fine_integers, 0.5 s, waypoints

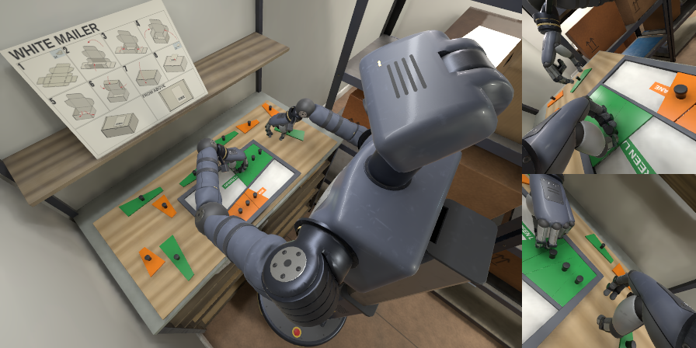R 486 -314 97, 0 0 -100, 98 18 0, 36, tips 15 21 124, 24 72 125, 6 73 125, -10 40 66, -21 39 60. L 519 -93 41, -4 -1 -100, 34 94 -3, 9, tips 16 -33 124, 24 -58 125, 6 -56 125, -10 -42 56, -22 -41 51. Base. Camera 82 324 889, 34 -45 -83, -78 -62 1
48634,-31365,9743,20088,24092,16,3630,1527,2115,12422,2391,7223,12546,603,7267,12534,-1017,4019,6600,-2116,3883,5988,51948,-9318,4109,-5372,-30533,318,891,1556,-3337,12409,2355,-5825,12460,623,-5631,12546,-960,-4250,5629,-2179,-4144,5123,0,0,0

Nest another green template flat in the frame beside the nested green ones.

53493,-21822,9555,18989,25021,-6,3650,1541,2092,12424,2357,7194,12542,601,7307,12526,-1023,4015,6588,-2135,3924,5965,51873,-9029,8663,-5250,-30565,307,3624,1542,-2066,12416,2353,-7223,12570,626,-7183,12547,-956,-4073,6034,-2079,-3944,5622,2,0,1
